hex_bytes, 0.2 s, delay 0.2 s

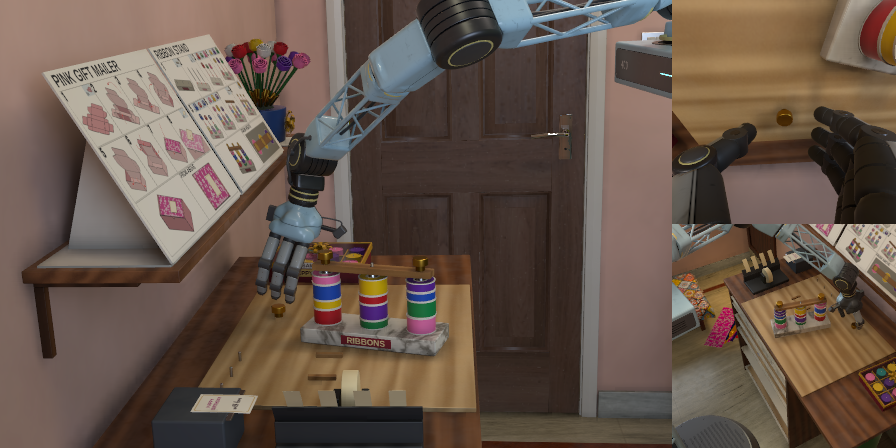R -135 595 1843, -27 96 3, -23 -3 -97, 74, tips 0 -50 176, 30 47 178, 0 48 178, -30 47 178. Camera 680, -1 25 97, 100 4 0

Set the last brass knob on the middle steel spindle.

7FB7FC8D380080080098A8008578008007A98008007AD8008007AA800
